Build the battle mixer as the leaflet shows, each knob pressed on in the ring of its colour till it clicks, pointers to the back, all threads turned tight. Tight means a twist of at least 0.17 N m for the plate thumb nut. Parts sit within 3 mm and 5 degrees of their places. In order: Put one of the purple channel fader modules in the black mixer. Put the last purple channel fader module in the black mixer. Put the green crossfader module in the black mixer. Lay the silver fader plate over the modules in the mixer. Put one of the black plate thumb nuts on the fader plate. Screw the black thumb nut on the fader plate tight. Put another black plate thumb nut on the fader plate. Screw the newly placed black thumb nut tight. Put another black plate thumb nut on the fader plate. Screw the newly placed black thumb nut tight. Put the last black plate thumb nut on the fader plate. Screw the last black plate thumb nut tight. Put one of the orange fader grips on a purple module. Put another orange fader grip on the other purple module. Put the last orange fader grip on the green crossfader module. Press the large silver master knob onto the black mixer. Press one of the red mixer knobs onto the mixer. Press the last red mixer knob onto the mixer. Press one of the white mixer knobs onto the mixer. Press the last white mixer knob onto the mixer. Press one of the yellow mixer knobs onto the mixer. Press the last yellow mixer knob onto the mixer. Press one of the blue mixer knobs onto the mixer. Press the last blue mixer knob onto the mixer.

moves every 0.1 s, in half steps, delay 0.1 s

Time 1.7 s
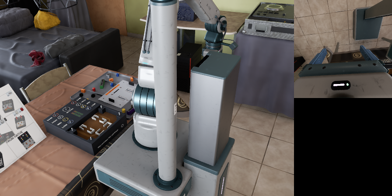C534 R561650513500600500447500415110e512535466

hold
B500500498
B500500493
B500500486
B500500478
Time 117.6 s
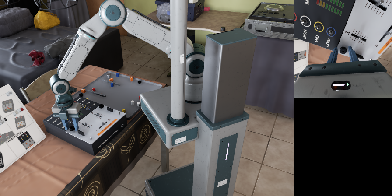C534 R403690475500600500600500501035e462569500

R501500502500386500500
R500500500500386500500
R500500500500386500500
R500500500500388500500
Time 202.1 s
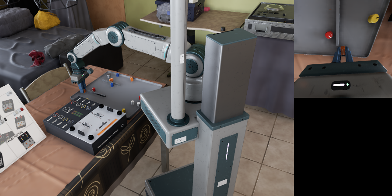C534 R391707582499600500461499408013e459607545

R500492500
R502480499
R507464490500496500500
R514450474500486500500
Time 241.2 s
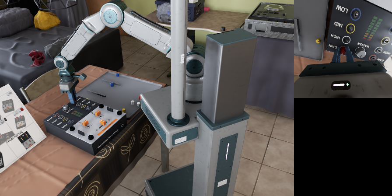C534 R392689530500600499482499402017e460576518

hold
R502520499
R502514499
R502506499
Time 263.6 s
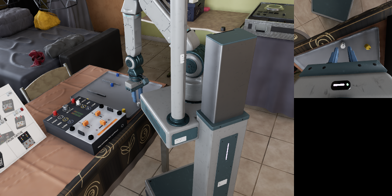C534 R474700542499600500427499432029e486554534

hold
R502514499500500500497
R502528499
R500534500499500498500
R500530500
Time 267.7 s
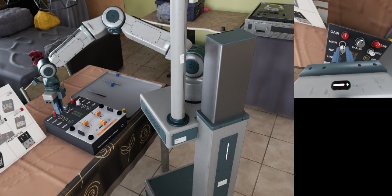C534 R383683500500600500521501598017e459587530

R499502498500498500500
R502500499
hold
hold
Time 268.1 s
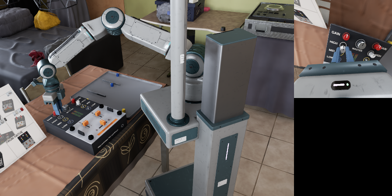C534 R383684500499600500519501598017e458588530

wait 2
R501508502
R501516502
R500518500
R500516500
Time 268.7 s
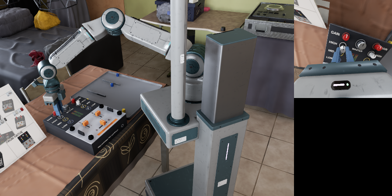C534 R383685500499600500519501598017e458588530

R500516500
R501514502
R501508502
hold
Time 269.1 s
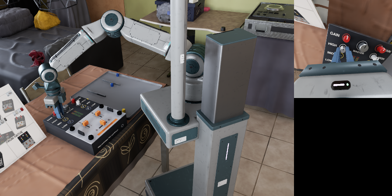C534 R383689500499600500519501598017e457590530

hold
R500506500
R500512500
R500518500
R500522500
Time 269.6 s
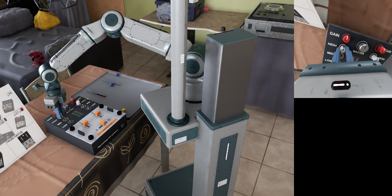C534 R383689500499600500519501598017e457591530

R500522500
hold
R500514500
R500506500
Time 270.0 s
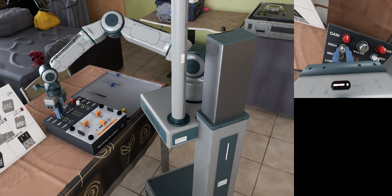C534 R383689500499600500519501598017e457591529

R500500500
R501496502
hold
R500494500
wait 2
R500494500501500502513
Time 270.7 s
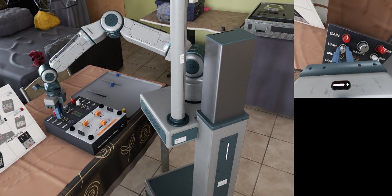C534 R383689500500600499519501598017e457591530

hold
R503498501500500500500
hold
R502496499
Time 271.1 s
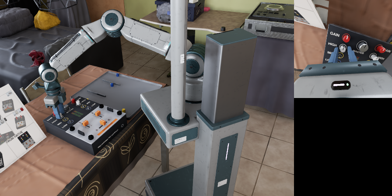C534 R383689500499600500519501598030e457590530

R502482499
R511468504
R525460511
R548466520
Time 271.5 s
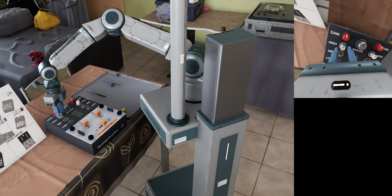C534 R384685500499600500519501598030e458587530

R578488531
R597502539
R608506543
R609508543
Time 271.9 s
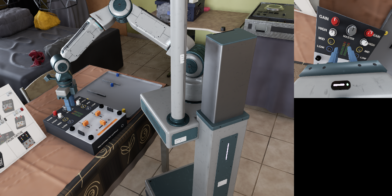C534 R402681508498600500519500598030e472572539

R609508543499498498500
R609508543
R609508543
R609508543
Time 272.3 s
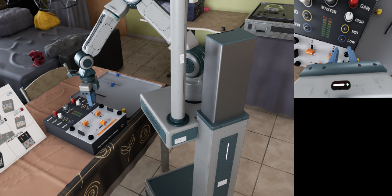C534 R426683517499600499518501598030e486561545

R609508543
R600512540
R585520532
R558538522
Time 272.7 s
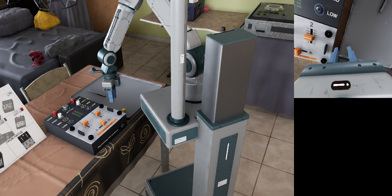C534 R447685525499600499518501598030e495555547

R529560511
R509564505
R501546502
R500524500
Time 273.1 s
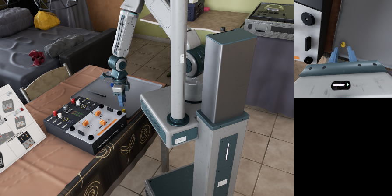C534 R455698528499600499518501598030e489560548

R500510500
hold
hold
hold
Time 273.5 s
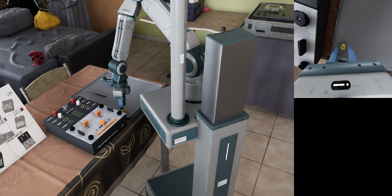C534 R455700528499600499518501598030e488561547

hold
R500514500
R500528500500498500500
R500532500
R502530499
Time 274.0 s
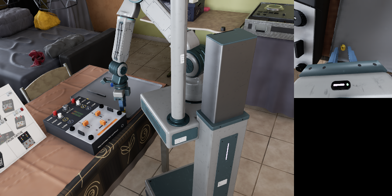C534 R455703528499600499518501598030e485563547

R502518499
R500506500
hold
hold
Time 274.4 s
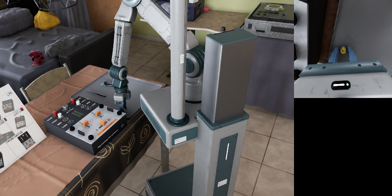C534 R455707527499600499517501598030e482566546

R500500500500500500471
hold
hold
hold
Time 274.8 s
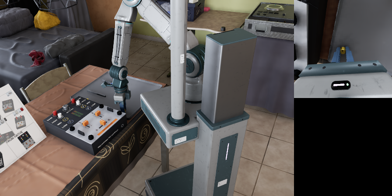C534 R455707527499600499517501598017e482566546

R500496500
R500486500
R498472501500502500500
R488450497500506500500
R472428495500514500500
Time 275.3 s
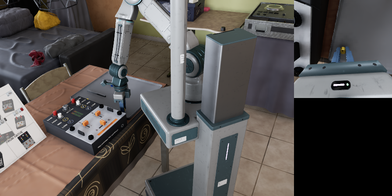C534 R455704528499600499518501598017e484564547

R448420493499524498500
R426424487499534498500
R403444485500544500500
R391468482500552500500
